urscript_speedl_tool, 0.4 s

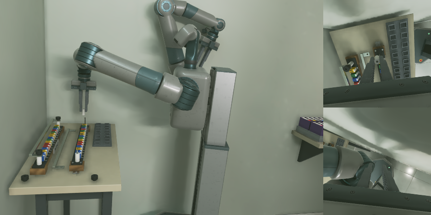R 239 129 1645, -32 94 8, 86 26 43, 30. L -404 417 1427, -1 100 0, 99 1 16, 16. Base. Camera 545, 2 25 97, 100 -9 0

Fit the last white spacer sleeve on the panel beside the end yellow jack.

speedl(in_tool([0.000, -0.001, 0.000, 0.00, 0.00, 0.00]), a=5) # right
rq_move(194) # right
speedl(in_tool([-0.002, 0.005, 0.004, -0.02, 0.01, -0.01]), a=5) # left
rq_move(255) # left
set_base([0.000, 0.000, 0.000])
